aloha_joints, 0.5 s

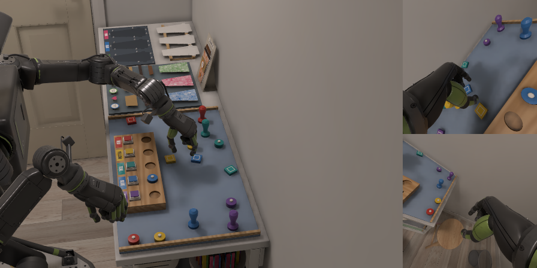R joints 105 99 -70 135 -93 89 -137, 326 -379 1029, 1 0 -100, 99 -13 1, 27, tips 15 18 125, 15 76 126, 7 44 74, -10 40 66, -22 39 60. L joints 73 21 -69 90 51 -75 40, 563 10 882, -1 -1 -100, -91 41 1, 26, tips 15 -19 124, 15 -75 126, 6 -44 74, -10 -40 66, -22 -40 58. Torso joints 335. Base. Camera 368 -1354 2046, 14 77 -62, 98 -17 1
[1.282, 0.375, -1.211, 1.571, 0.897, -1.305, 0.707, 0.27, 0.015, -0.019, 0.124, 0.015, -0.075, 0.126, 0.006, -0.044, 0.074, -0.010, -0.040, 0.066, -0.022, -0.040, 0.058, 1.829, 1.727, -1.224, 2.352, -1.625, 1.546, -2.399, 0.28, 0.015, 0.018, 0.125, 0.015, 0.076, 0.126, 0.007, 0.044, 0.074, -0.010, 0.040, 0.066, -0.022, 0.039, 0.060, 0.335, 0.000, 0.000, 0.000]

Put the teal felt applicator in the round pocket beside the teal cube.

[1.319, 0.334, -1.159, 1.157, 0.948, -1.168, 0.461, 0.27, 0.015, -0.019, 0.124, 0.015, -0.075, 0.126, 0.006, -0.044, 0.073, -0.010, -0.040, 0.066, -0.021, -0.040, 0.060, 1.829, 1.728, -1.223, 2.351, -1.624, 1.546, -2.400, 0.27, 0.015, 0.018, 0.125, 0.015, 0.076, 0.126, 0.007, 0.044, 0.074, -0.010, 0.040, 0.065, -0.021, 0.039, 0.060, 0.335, 0.000, 0.000, 0.000]
